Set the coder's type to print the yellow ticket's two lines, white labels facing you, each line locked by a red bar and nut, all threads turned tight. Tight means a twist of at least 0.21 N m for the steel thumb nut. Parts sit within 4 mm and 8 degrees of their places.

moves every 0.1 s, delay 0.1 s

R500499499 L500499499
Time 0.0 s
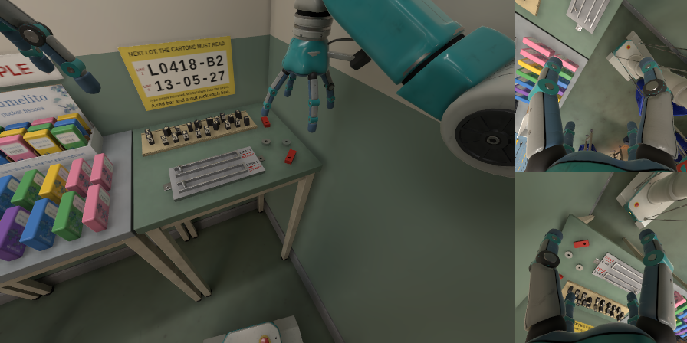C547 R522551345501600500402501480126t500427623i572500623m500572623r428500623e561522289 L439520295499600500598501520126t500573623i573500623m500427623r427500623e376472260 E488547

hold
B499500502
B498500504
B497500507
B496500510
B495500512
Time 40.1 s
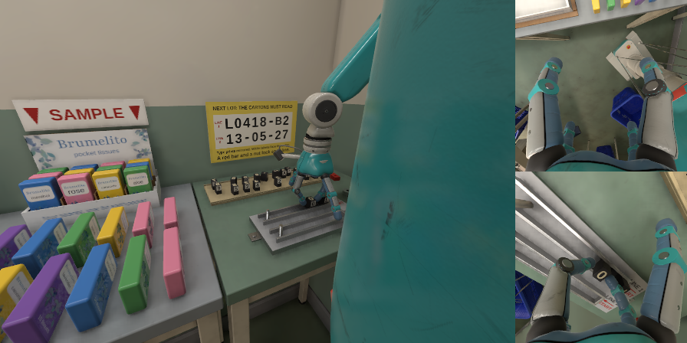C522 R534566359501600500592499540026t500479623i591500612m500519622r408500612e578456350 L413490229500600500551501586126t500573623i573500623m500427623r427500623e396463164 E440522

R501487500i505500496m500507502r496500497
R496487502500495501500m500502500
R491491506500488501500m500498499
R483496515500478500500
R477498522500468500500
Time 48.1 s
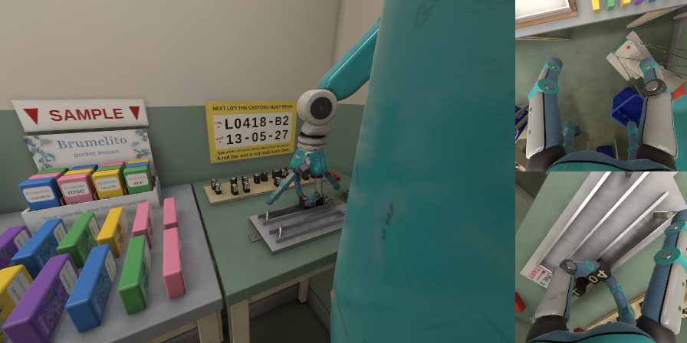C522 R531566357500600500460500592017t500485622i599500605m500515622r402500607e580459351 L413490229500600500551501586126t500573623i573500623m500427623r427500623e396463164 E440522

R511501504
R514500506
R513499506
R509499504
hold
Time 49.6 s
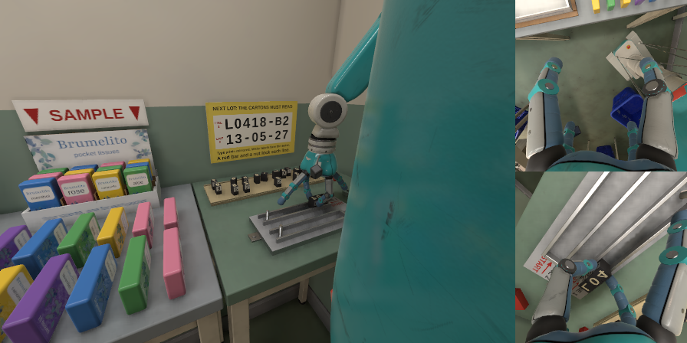C522 R537567360500600500460500592023t500482623i598500606m500518622r402500607e577454350 L413490229500600500551501586126t500573623i573500623m500427623r427500623e396463164 E440522

Rt500498500i499500502m500502500
Rt500498500i499500501r501500501
R500495500t500498500i499500501m500502500
R500489500i498500501
R501486502t500499501i501500499m500501501r501500501
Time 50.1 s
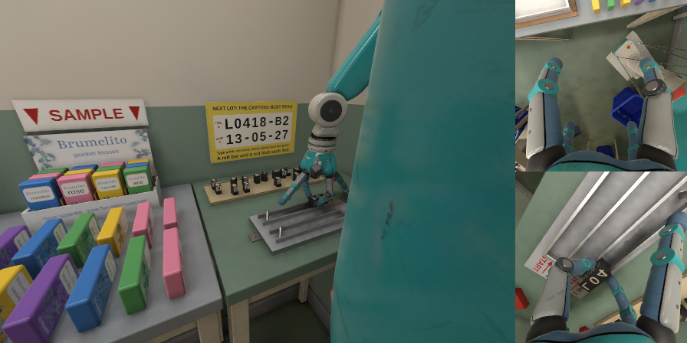C522 R537565360500600500460500592028t500480623i595500610m500521622r403500607e576451349 L413490229499600500551501586126t500573623i573500623m500427623r427500623e396463164 E440522

R501489507500499500500
R502493518i503500497
R503497530500498500500
R504499542500497500500i502500498
R504499552500497500500
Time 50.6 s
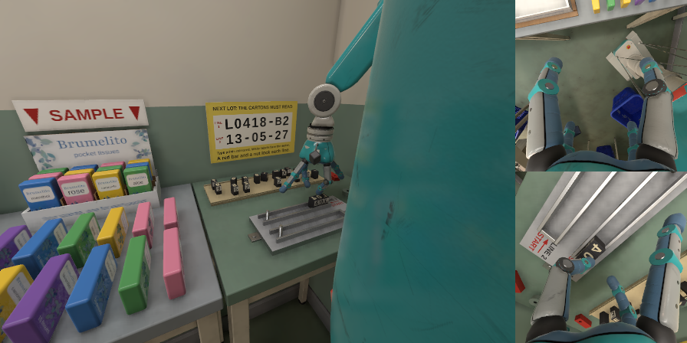C522 R539562373500600500457500590029t500479623i595500610m500521623r404500608e577452349 L413490229500600500551501586126t500573623i573500623m500427623r427500623e396463164 E440522

R505498557500497500500i502500498
R506499558500497500500
R506499558501497500500
R506499558501497500500i502500498
R505499554501497500500
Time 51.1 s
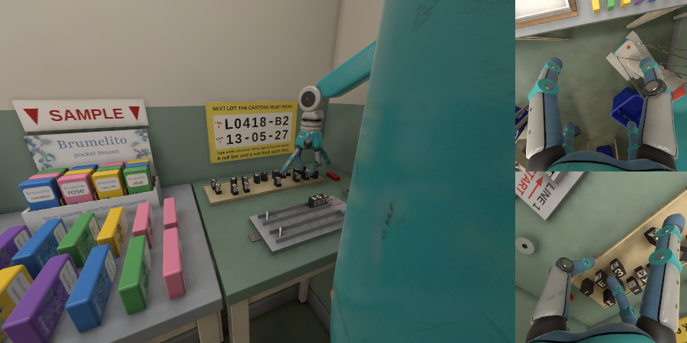C522 R541562405500600500452500588029t500479623i594500610m500521623r404500608e583478354 L413490229499600500551501586126t500573623i573500623m500427623r427500623e396463164 E440522

R504499546501497500500
R503499535501498499500
R503499523501499499500
R502498512
R501498505
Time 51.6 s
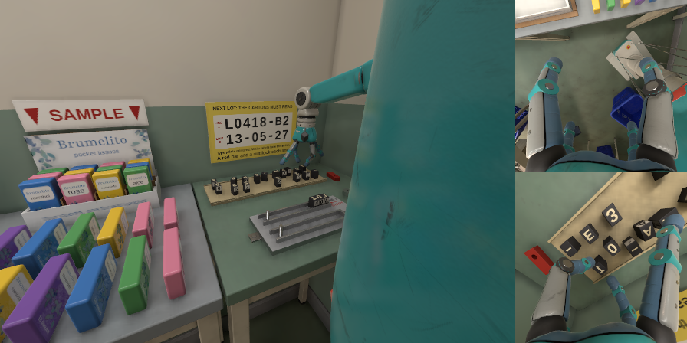C522 R543562421500600500449500586029t500479623i594500611m500521623r404500608e573491358 L413490229500600500551501586126t500573623i573500623m500427623r427500623e396463164 E440522

hold
hold
hold
hold
hold
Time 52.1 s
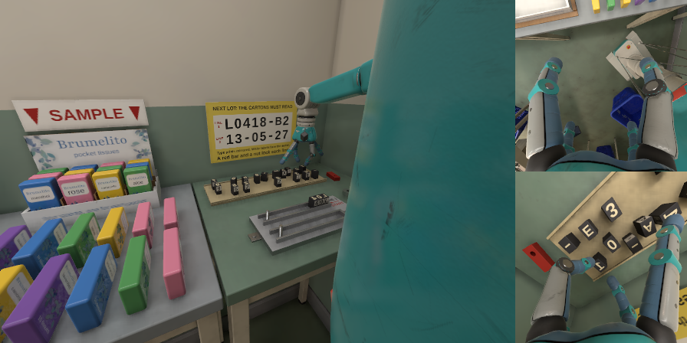C522 R543562422500600500450500586029t500479623i594500611m500521623r404500608e573491358 L413490229500600500551501586126t500573623i573500623m500427623r427500623e396463164 E440522

hold
R502501500500499500500
R504505500
R503508499
R502510499
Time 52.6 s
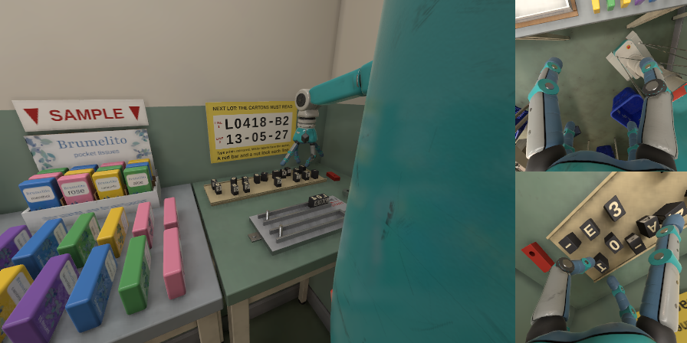C522 R543564422500600500449500586029t500479623i594500611m500521623r404500608e573493358 L413490229500600500551501586126t500573623i573500623m500427623r427500623e396463164 E440522

R501508500
R500505500
R500502500
hold
hold
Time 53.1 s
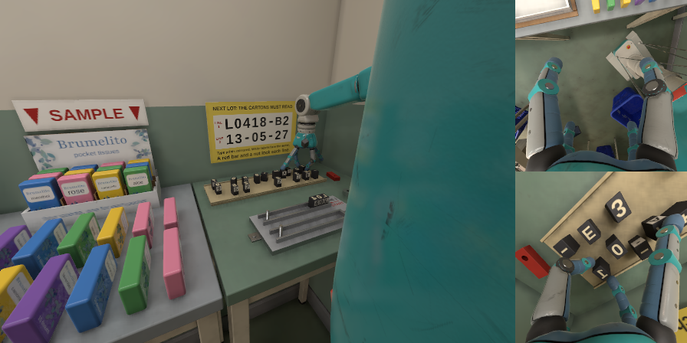C522 R544567422500600500449500586029t500479623i594500611m500521623r404500608e572495358 L413490229500600500551501586126t500573623i573500623m500427623r427500623e396463164 E440522

hold
Rt500502499m500498499
Rt500509496i501500499m500487495r502500502
Rt500504500i502500498m500496500r500500501
Rt500506498i502500498m500491497r501500501
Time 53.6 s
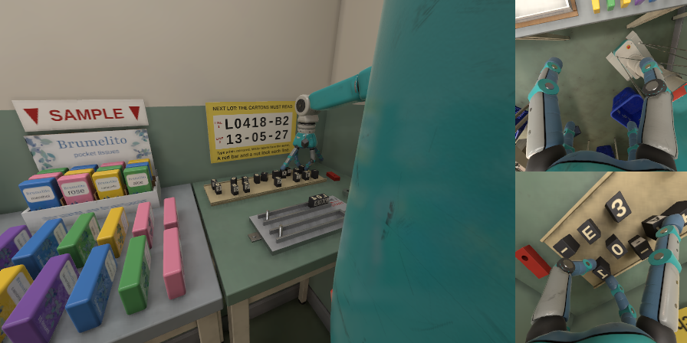C522 R544567422500600500449500586019t500483622i593500611m500516622r404500609e572495358 L413490229500600500551501586126t500573623i573500623m500427623r427500623e396463164 E440522

Rt500515492i500500499m500479487r504500503
Rt500523485i497500502m500469476r505500505
R500496499t500519488i496500503m500474481r505500504
R500489499t500519488i496500503m500474483r504500503
R501483499i497500502r504500503
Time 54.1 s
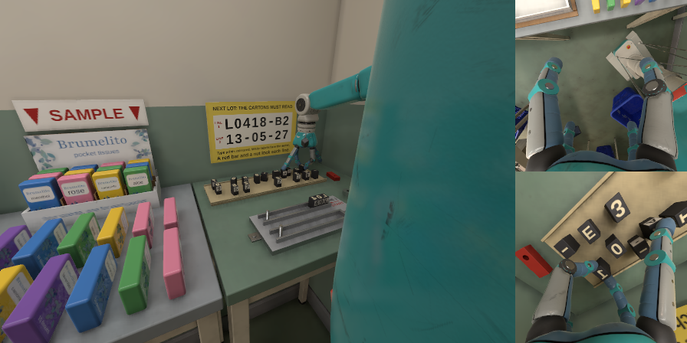C522 R543565422500600500449500586016t500485622i587500616m500514621r411500615e572493358 L413490229500600500551501586126t500573623i573500623m500427623r427500623e396463164 E440522

R501479499t500520488i499500501r505500503
R501481498500497500500r503500502
R500488495500493500500
R499493488500484500500t500518489i500500499m500474483r503500502
R497497480500474500500
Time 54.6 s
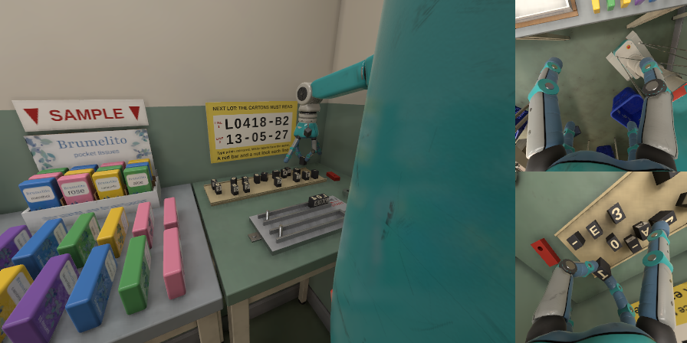C522 R543558419500600500439500579016t500485621i585500618m500514621r416500618e576487357 L413490229500600500551501586126t500573623i573500623m500427623r427500623e396463164 E440522

R496498473500464500500i499500500m500475484
R495498467500455501500t500517490i495500503
R495498464500450501500i494500503
R495499463500449500500i494500503m500476485
R495499463500449500500e500464494
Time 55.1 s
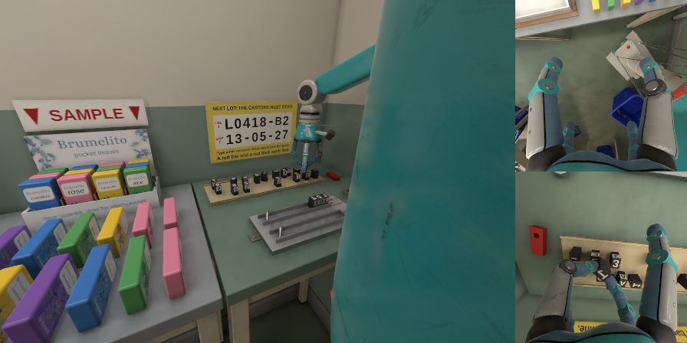C522 R540558402500600501400500507016t500485621i578500620m500514621r418500619e584474353 L413490229500600500551501586126t500573623i573500623m500427623r427500623e396463164 E440522

R494499463500449500500i497500501
R494498463500449500500
R494498462500449500500
R495499462500449500500
R495499463500449500500
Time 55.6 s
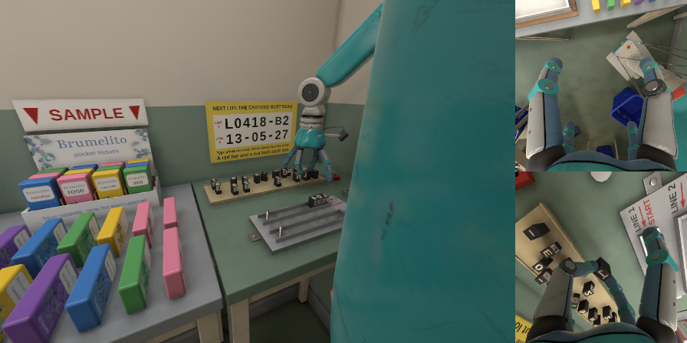C522 R537558381500600501437501422016t500485621i575500622m500515621r418500619e576452350 L413490229500600500551501586126t500573623i573500623m500427623r427500623e396463164 E440522

R494499464500449500500
R495499463500449500500
R495499465499453500500
R495498471499459500500
R497499478500469500500
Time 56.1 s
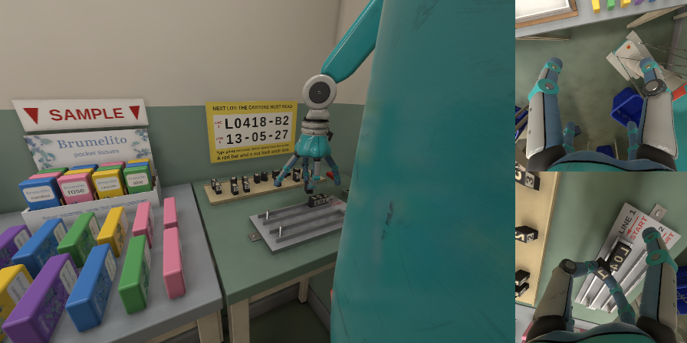C522 R534558362500600500522500402016t500485621i575500622m500515621r418500619e574446348 L413490229500600500551501586126t500573623i573500623m500427623r427500623e396463164 E440522

R498499486500480500500
R499498492500490500500
R500498496500496501500
hold
hold
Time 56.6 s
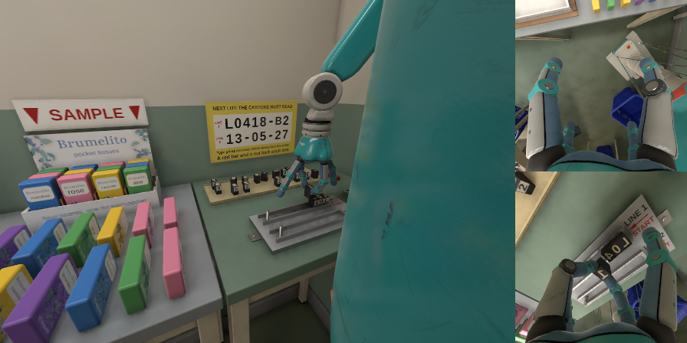C522 R533558358500600500541500409016t500485621i575500622m500515621r418500619e573445347 L413490229500600500551501586126t500573623i573500623m500427623r427500623e396463164 E440522

hold
hold
hold
hold
R500501500
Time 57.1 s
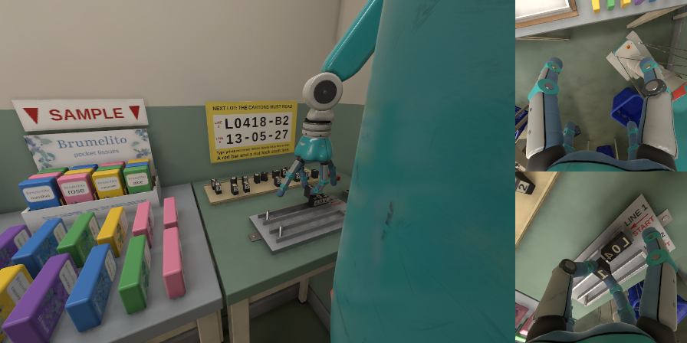C522 R533558358500600500541500409016t500485621i575500622m500515621r418500619e573445347 L413490229500600500551501586126t500573623i573500623m500427623r427500623e396463164 E440522

R500504500500501500500
R500508500
R500511500
R501513500
R501513500
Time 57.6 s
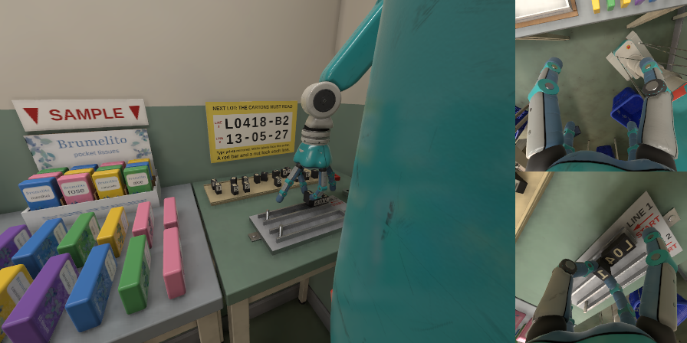C522 R533563358500600500540500408016t500485621i575500622m500515621r418500619e577453350 L413490229500600500551501586126t500573623i573500623m500427623r427500623e396463164 E440522

R501509500
R502505500
R502502500
R502501500
hold
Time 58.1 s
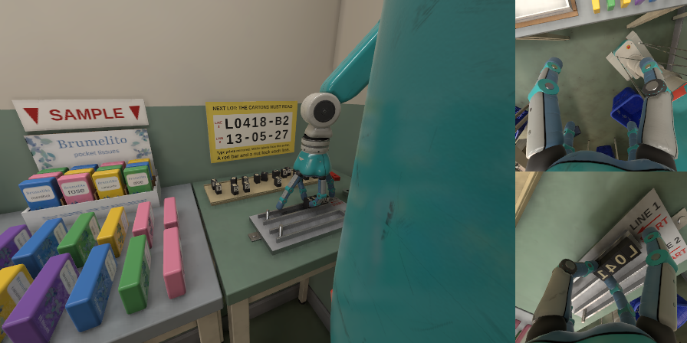C522 R533566358500600500540500408016t500485621i575500622m500515621r418500619e580458351 L413490229500600500551501586126t500573623i573500623m500427623r427500623e396463164 E440522

hold
Rt500509496m500487494
Rt500501500m500499500
Rt500499500m500501500
Rt500497500m500502500
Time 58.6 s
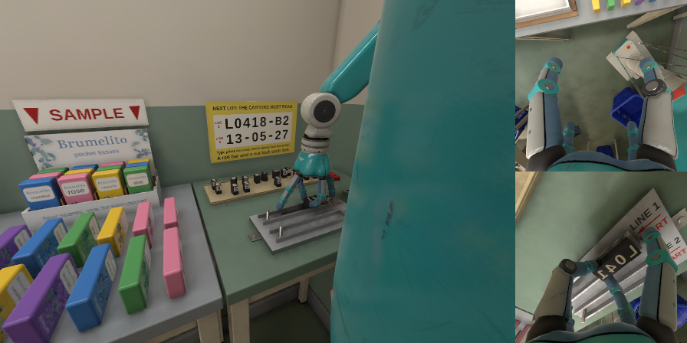C522 R533566358500600500540500408019t500484622i575500622m500516622r418500619e580458351 L413490229500600500551501586126t500573623i573500623m500427623r427500623e396463164 E440522

Rm500502499
R501500500i501500499m500502500r499500499
hold
Rt500499500i508500496m500502501r495500496
R500495500t500497501i510500495m500503501r490500493
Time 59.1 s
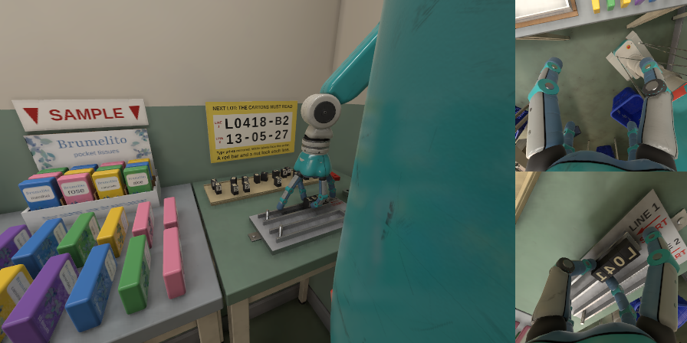C522 R533567359500600500540500408024t500481622i577500620m500519622r417500618e580458351 L413490229500600500551501586126t500573623i573500623m500427623r427500623e396463164 E440522

R500488500i514500492m500503501r489500492
R499486502t500497501r491500494e487479497
R497489508i508500494r494500495
R495493519500499500500i506500495m500501500
R491496531500498500500i505500496
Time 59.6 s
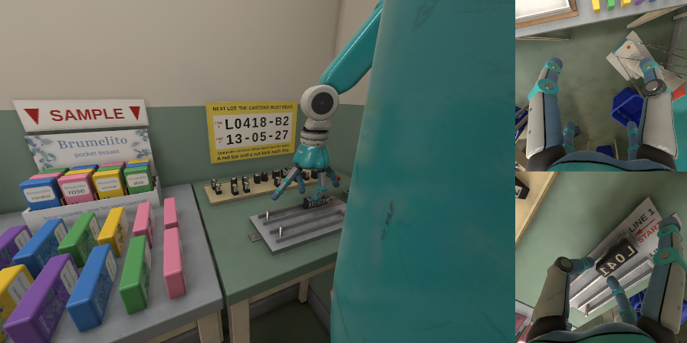C522 R532562363500600500541500409030t500478623i592500611m500521623r406500611e577453350 L413490229500600500551501586126t500573623i573500623m500427623r427500623e396463164 E440522

R487498544500498500500i503500498m500501500
R484499555500498500500i502500499r498500498
R482499559500497500500i501500499
R481499560500497500500
R481499555501497500500r498500498
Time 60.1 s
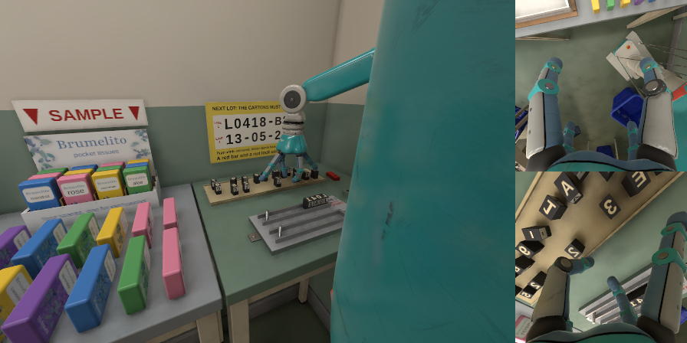C522 R523562392500600500545500411031t500478623i595500610m500522623r408500612e581486355 L413490229499600500551501586126t500573623i573500623m500427623r427500623e396463164 E440522

R484499547i503500497
R489499536501498499500i503500497r498500498
R493499524r495500496
R497498513i503500497
R500498505
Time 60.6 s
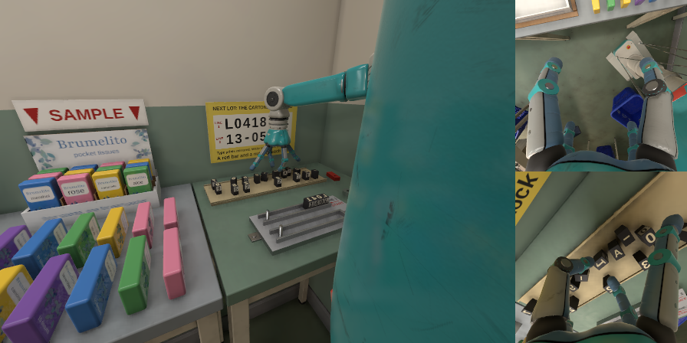C522 R517562409501600500547499412031t500478623i593500611m500522623r406500611e568496359 L413490229500600500551501586126t500573623i573500623m500427623r427500623e396463164 E440522

hold
hold
hold
hold
hold
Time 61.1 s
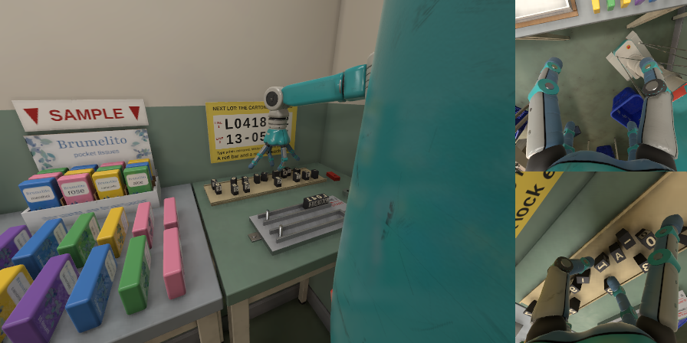C522 R517562409501600500547500412031t500478623i593500611m500522623r404500609e568496359 L413490229500600500551501586126t500573623i573500623m500427623r427500623e396463164 E440522

hold
hold
hold
hold
R501501499
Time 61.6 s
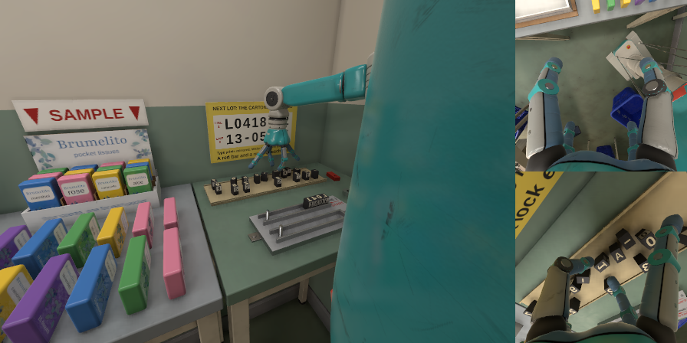C522 R517562409501600500547500412031t500478623i593500611m500522623r404500609e568496359 L413490229500600500551501586126t500573623i573500623m500427623r427500623e396463164 E440522

R501504499
R501508499
R501510499
R501508499
R500505499
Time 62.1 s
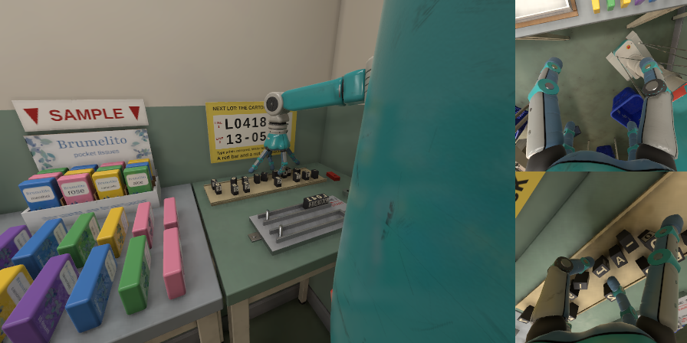C522 R518566409501600500547500412031t500478623i593500611m500522623r404500609e567499358 L413490229500600500551501586126t500573623i573500623m500427623r427500623e396463164 E440522

R500502500
hold
hold
hold
Rt500505500i503500497m500496500
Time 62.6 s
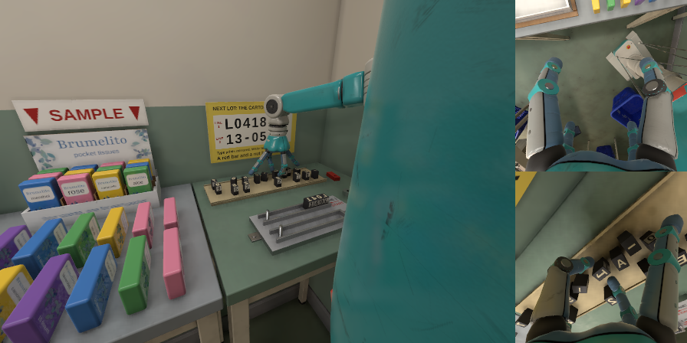C522 R517567409501600500547500412031t500478623i593500611m500522623r404500609e567499358 L413490229500600500551501586126t500573623i573500623m500427623r427500623e396463164 E440522

hold
Rt500505500m500496500
R501499499t500505500i503500497m500495500
Rt500505500
R501499500500501501500t500503500m500495500
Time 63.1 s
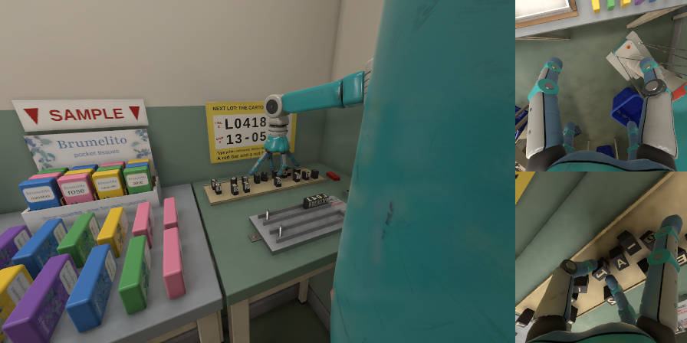C522 R518567409501600500547500412018t500485623i593500612m500516623r404500609e567499358 L413490229500600500551501586126t500573623i573500623m500427623r427500623e396463164 E440522

Rt500504498i503500497m500495498
R500498500500500500500t500510495i501500499m500487493r502500502
R500498499t500513493i498500502m500482490r505500504
Ri496500503r507500506
R501495500i496500503
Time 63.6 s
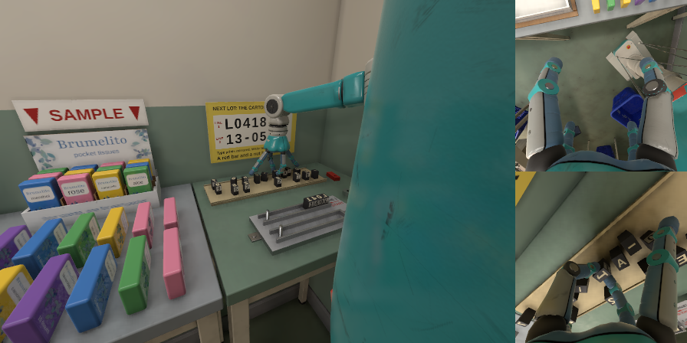C522 R517567409500600500547500412011t500489622i590500614m500513622r408500613e567499358 L413490229500600500551501586126t500573623i573500623m500427623r427500623e396463164 E440522

R501489500i496500503r505500504
R500483499i496500503m500484491r505500503
R500479499t500510495m500485492
R502481497500502500500
R505487492500506500500r505500503
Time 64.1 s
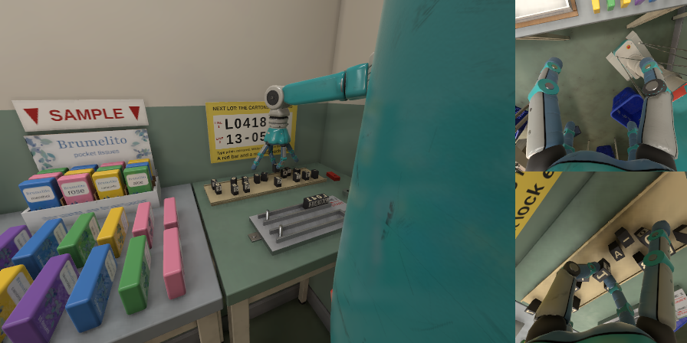C522 R518559408500600500546500411011t500489622i585500618m500513622r415500617e569495359 L413490229500600500551501586126t500573623i573500623m500427623r427500623e396463164 E440522

R511493482500514500500m500486493r506500503
R518497471500523500500t500509495m500487493r506500503
R523498461500531500500m500488494r504500502e532463489
R527498454500537500500t500508496r504500502e524438487
R528498450499540500500t500507496m500489495
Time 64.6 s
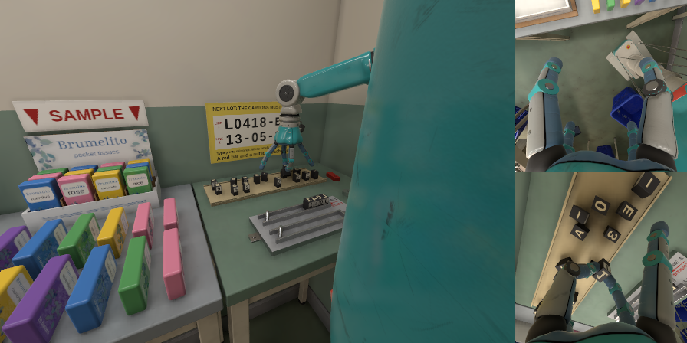C522 R528553390500600502501502400011t500489622i585500618m500513622r422500621e583471352 L414485228499600500551501586126t500573623i573500623m500427623r427500623e397458163 E440522

R526500449498539500500e485418486
R525499451499539500500m500490495e471428486
R528499450500541500500t500506497
R531498448500543501500
R528499452499539500500
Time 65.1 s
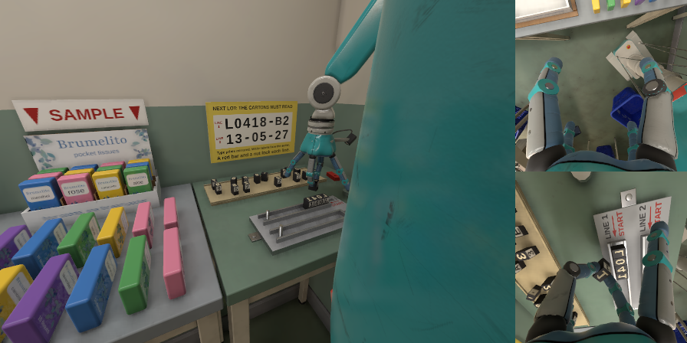C522 R542558364500600501432501427012t500488623i585500618m500513622r424500622e570440345 L413490229500600499551501586126t500573623i573500623m500427623r427500623e396463164 E440522

R522499461500532500500e472479492
R516500472500523500500e480488495
R510499480499516500500e494495497
R506499489499509500500e502499499
R502499496m500491496
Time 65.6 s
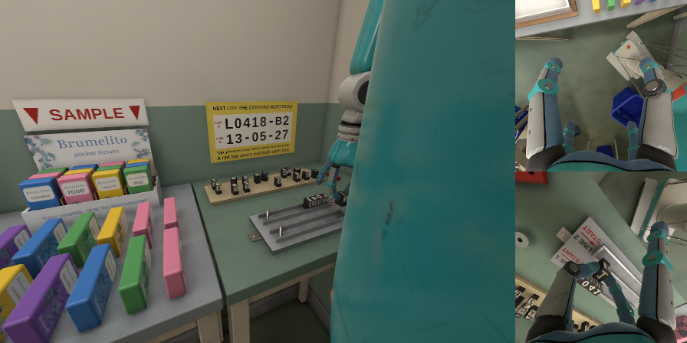C522 R550558350500600500409500458012t500488623i585500618m500513622r424500622e561433342 L413490229500600500551501586126t500573623i573500623m500427623r427500623e396463164 E440522

hold
hold
hold
R501499500
Ri506500496r491500495
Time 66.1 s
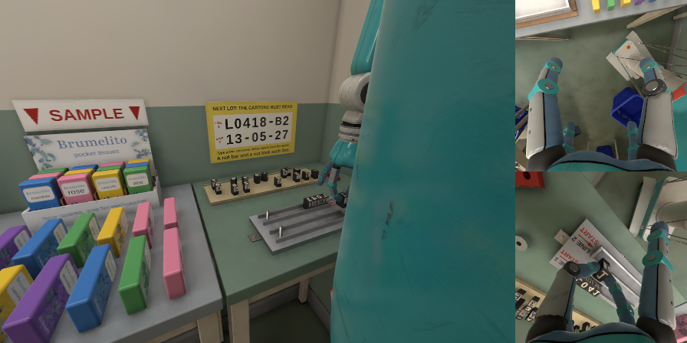C522 R550558349500600500409500459012t500488623i585500618m500513623r424500622e562433342 L413490229500600500551501586126t500573623i573500623m500427623r427500623e396463164 E440522

Rr485500491
Ri506500496r485500490
Ri506500495r487500490
Ri506500495r490500491
Ri506500495
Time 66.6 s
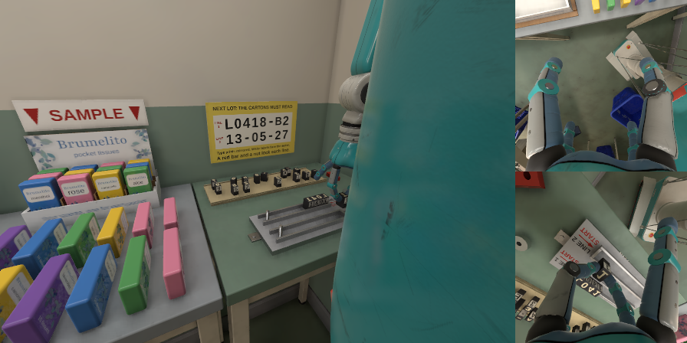C522 R550558349500600500409500459012t500488623i592500612m500513623r406500610e561433342 L413490229500600500551501586126t500573623i573500623m500427623r427500623e396463164 E440522

Ri506500494
hold
hold
hold
R501500500
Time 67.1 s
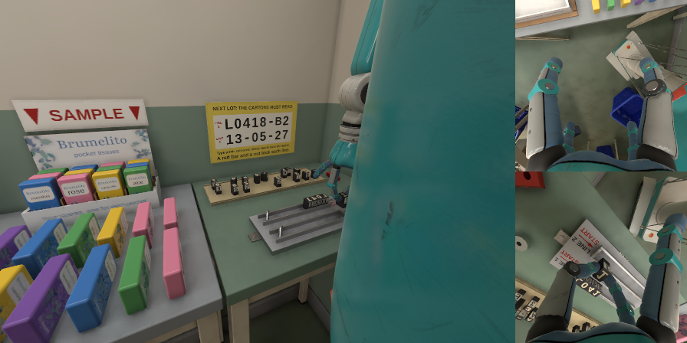C522 R550558349500600500409500459012t500488623i595500610m500513623r405500609e561433342 L413490229500600500551501586126t500573623i573500623m500427623r427500623e396463164 E440522

R501503501e510506503
R501507501500501500500e516511505
R501511500
R501513500
R500513500
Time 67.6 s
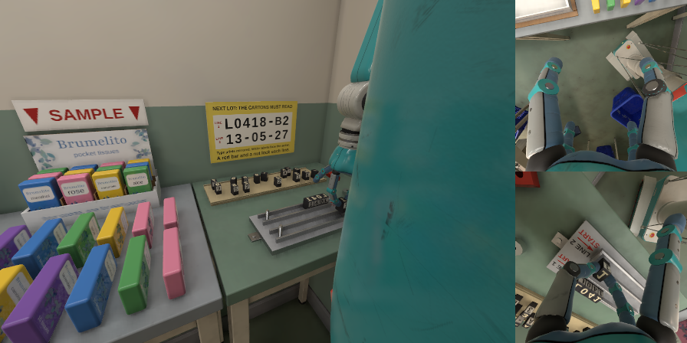C522 R550563350500600500409500460012t500488623i595500610m500513623r405500609e568440345 L413490229500600500551501586126t500573623i573500623m500427623r427500623e396463164 E440522

R501509500
R502505500
R502502500
R501501500
hold
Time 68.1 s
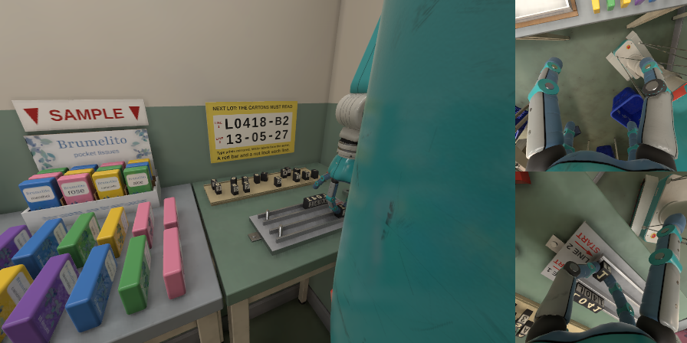C522 R550567350500600500409500460012t500488623i595500610m500513623r405500609e572444347 L413490229500600500551501586126t500573623i573500623m500427623r427500623e396463164 E440522

hold
Rt500505498m500493497r497500498
Rt500502499i502500499m500498499r499500499
Rt500499500i501500500m500501500r501500501
Rt500498500m500502500
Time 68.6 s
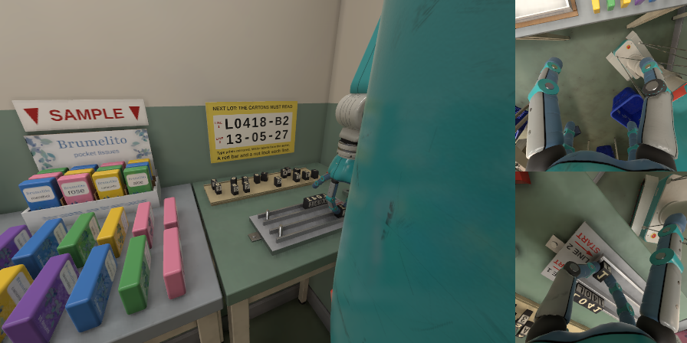C522 R551566350500600500409500460013t500488623i596500609m500515623r404500608e572444347 L413490229500600500551501586126t500573623i573500623m500427623r427500623e396463164 E440522

Rt500496500m500503500
Rt500495500m500504500
Rt500493500m500506500
Ri502500498m500504500r499500500
hold
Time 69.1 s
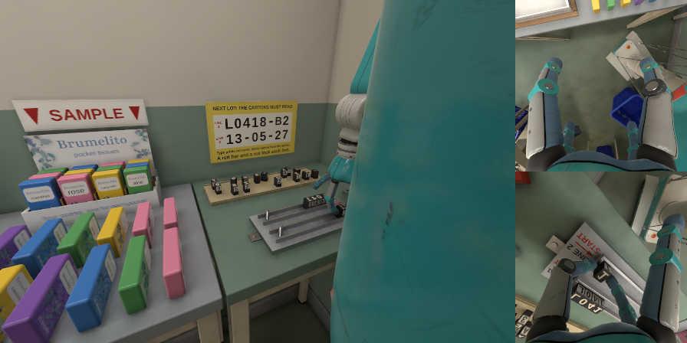C522 R551567350500600500408500460026t500480623i594500611m500520623r404500609e572444347 L413490229500600500551501586126t500573623i573500623m500427623r427500623e396463164 E440522

hold
R501498500i503500497
R501492500
R500487501
R498488505501505500500
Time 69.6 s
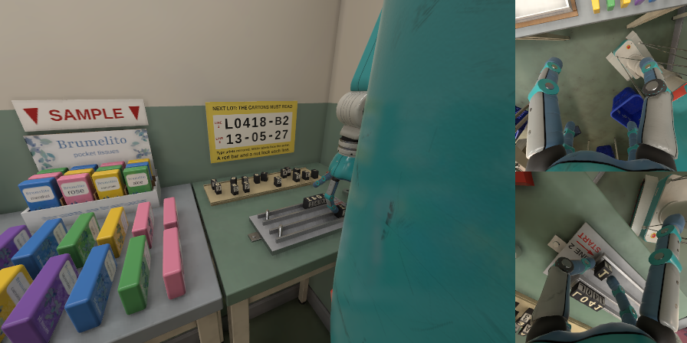C522 R551564350500600500408500460028t500479623i594500610m500521623r404500609e569440346 L413490229499600500551501586126t500573623i573500623m500427623r427500623e396463164 E440522

R496492513500512500500
R492495527500522500500e507504501
R488498540500533500500
R484499551500543501500
R482499560500550501500
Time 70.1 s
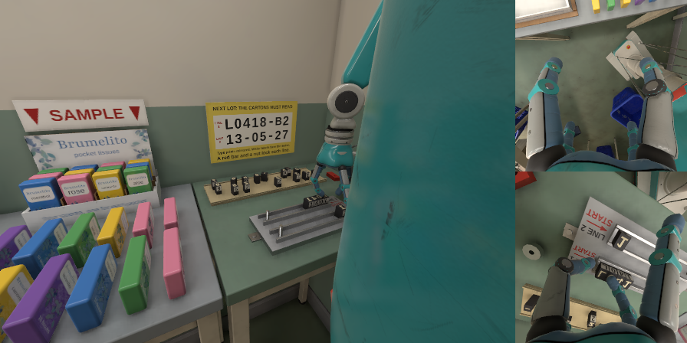C522 R545562368500600501400500509028t500479623i594500610m500521623r404500609e573445347 L413490229499600500551501586126t500573623i573500623m500427623r427500623e396463164 E440522

R480498564500553501500
R480498563500553500500
R484498556500547500500
R488499546500539500500
R491499531500527499500
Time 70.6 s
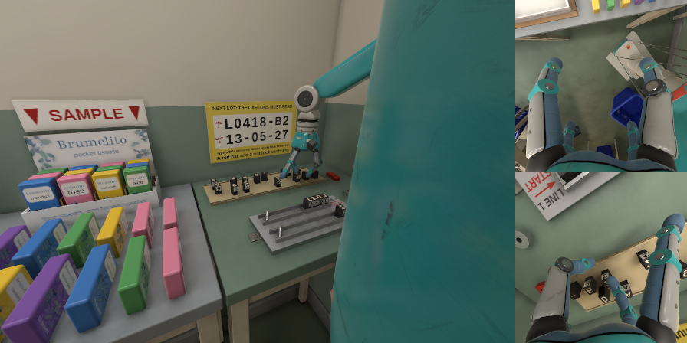C522 R535562399499600500445500584028t500479623i594500610m500521623r404500609e583477353 L413490229499600500551501586126t500573623i573500623m500427623r427500623e396463164 E440522

R494499518501516499500
R498499508501507500500
R500499502
hold
hold
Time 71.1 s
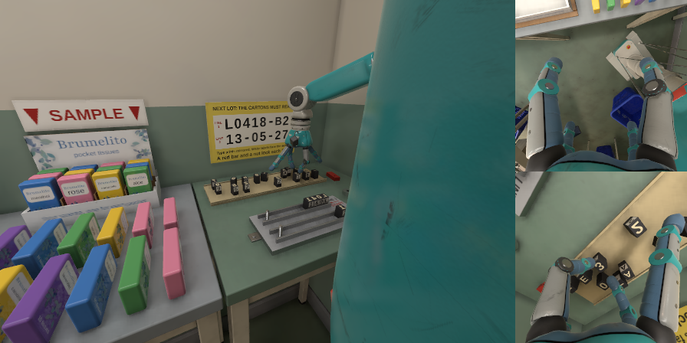C522 R534562404500600500459500591028t500479623i594500610m500521623r404500609e581483355 L413490229499600500551501586126t500573623i573500623m500427623r427500623e396463164 E440522

hold
hold
hold
R502501500
R504505500500501500500
